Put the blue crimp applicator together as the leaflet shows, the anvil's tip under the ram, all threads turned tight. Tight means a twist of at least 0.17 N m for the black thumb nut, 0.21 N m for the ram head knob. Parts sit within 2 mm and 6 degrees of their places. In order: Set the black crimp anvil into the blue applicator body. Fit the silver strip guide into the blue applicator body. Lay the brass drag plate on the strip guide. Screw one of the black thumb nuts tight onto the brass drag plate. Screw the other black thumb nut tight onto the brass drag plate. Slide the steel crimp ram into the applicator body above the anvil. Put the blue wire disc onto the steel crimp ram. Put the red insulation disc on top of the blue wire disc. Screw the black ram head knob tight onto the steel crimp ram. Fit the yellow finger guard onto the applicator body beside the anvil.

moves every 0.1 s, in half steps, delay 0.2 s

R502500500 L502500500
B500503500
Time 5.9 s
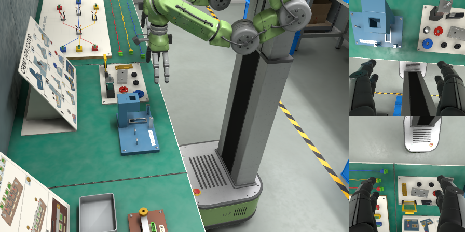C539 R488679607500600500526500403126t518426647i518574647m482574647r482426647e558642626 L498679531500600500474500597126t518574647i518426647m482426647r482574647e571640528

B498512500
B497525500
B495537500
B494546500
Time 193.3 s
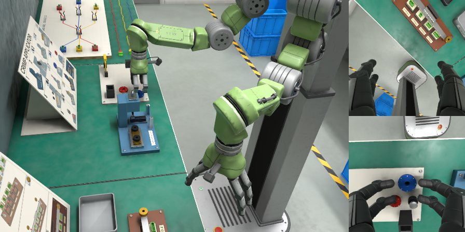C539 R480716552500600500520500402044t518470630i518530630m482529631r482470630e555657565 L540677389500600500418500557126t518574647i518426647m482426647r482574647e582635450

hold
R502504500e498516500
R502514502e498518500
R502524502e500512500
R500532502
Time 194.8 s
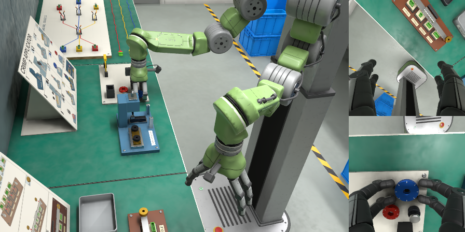C539 R479725552500600500520500402044t518470631i518530630m482529630r482470630e555661565 L540677389500600500418500557126t518574647i518426647m482426647r482574647e582636450

Rt500501499i500496499m500496499r500504499
Rt500503497i500493496m500491495r500507496
Rt500506496i500489494m500487493r500511494
R502492500i500490495m500488494
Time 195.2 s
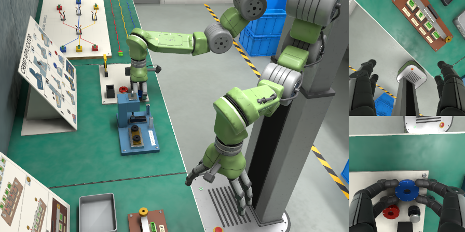C539 R479725552500600500520500402030t518478631i518523631m482524631r482476631e555661565 L540677389500600500418500557126t518574647i518426647m482426647r482574647e582636450

R502474498m500490496
R501454486i500492497
R500440467
R498426447
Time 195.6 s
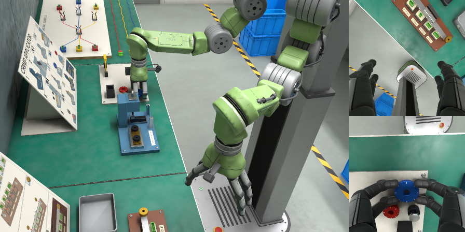C539 R480723551500600500521500402027t518478629i518521629m482522628r482477629e555660565 L540677389501600500418500557126t518574647i518426647m482426647r482574647e582636450

R497416430
R495408420
R496406414
R497410410
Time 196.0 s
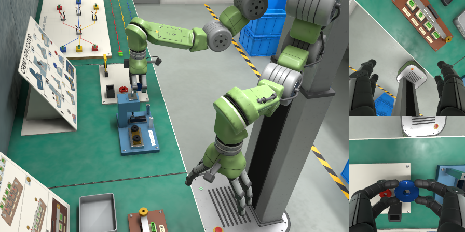C539 R479709541499600500520500402027t518478629i518522629m482522629r482478629e552657562 L540677389500600500418500557126t518574647i518426647m482426647r482574647e582636450

R498416404
R500434406
R501454411
R504476425
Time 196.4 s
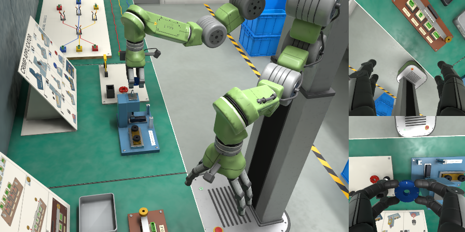C539 R478690522499600500520500402027t518478629i518522629m482522629r482478629e545649555 L540677389501600500418500557126t518574647i518426647m482426647r482574647e582636450

R504496448
R504506470
R502504488
hold
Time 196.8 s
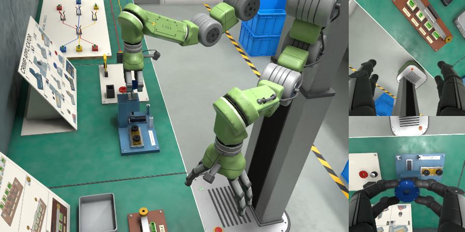C539 R478685506500600501520501402027t518478629i518522629m482522629r482478629e539645546 L540677389501600500418500557126t518574647i518426647m482426647r482574647e582636450

hold
hold
hold
R502500502
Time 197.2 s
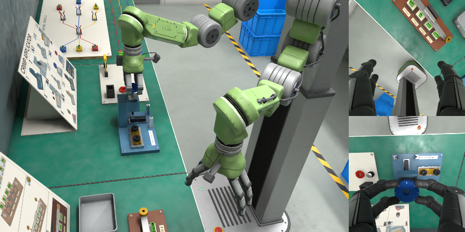C539 R478685504500600500520500402027t518478629i518522629m482522629r482478629e539645546 L540677389500600500418500557126t518574647i518426647m482426647r482574647e582636450

R499504504
R499506504
R501508504
R502510502
R502510502
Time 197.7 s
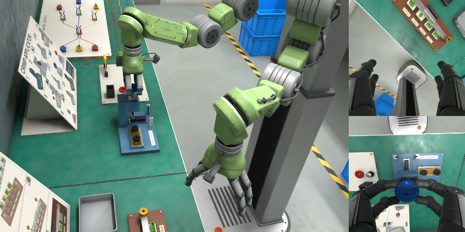C539 R478686504500600500521500402027t518478629i518522629m482522629r482478629e539646546 L540677389500600500418500557126t518574647i518426647m482426647r482574647e582636450

R502508502
R502508502
R502508502
R502510502
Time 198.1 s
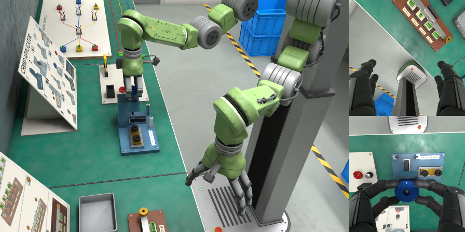C539 R478689505500600500521500402027t518478629i518522629m482522629r482478629e539647546 L540677389500600500418500557126t518574647i518426647m482426647r482574647e582636450

R502510502
R502508502
R502508502
R502510502
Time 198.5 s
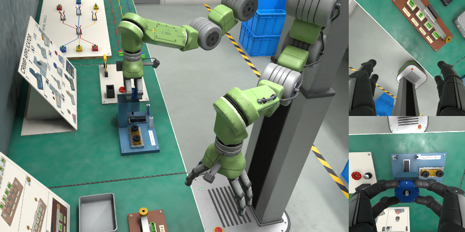C539 R478691504500600500520500402027t518478629i518522629m482522629r482478629e539648546 L540677389500600500418500557126t518574647i518426647m482426647r482574647e582636450

R502508502
R502508502
R502508502
hold
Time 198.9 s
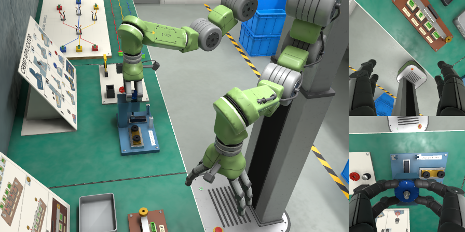C539 R478693504500600500520500402027t518478629i518522629m482522629r482478629e540649546 L540677389500600500418500557126t518574647i518426647m482426647r482574647e582636450

R502498502
hold
hold
hold
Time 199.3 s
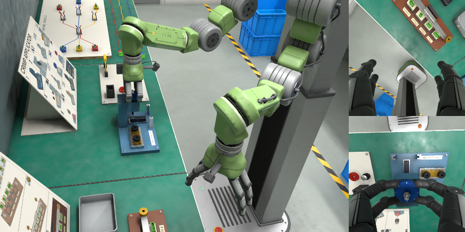C539 R478693504500600500521500402027t518478629i518522629m482522629r482478629e540649546 L540677389500600500418500557126t518574647i518426647m482426647r482574647e582636450

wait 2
Rt500503499i500495498m500494498r500506498
Rt500501500i500499500m500499500r500501500
Rt500499500i500501500m500501500r500499500
Rt500498500i500501500m500501500r500499500
Rt500498500i500502500m500501500r500498500
Rt500497500i500502500m500502500r500498500
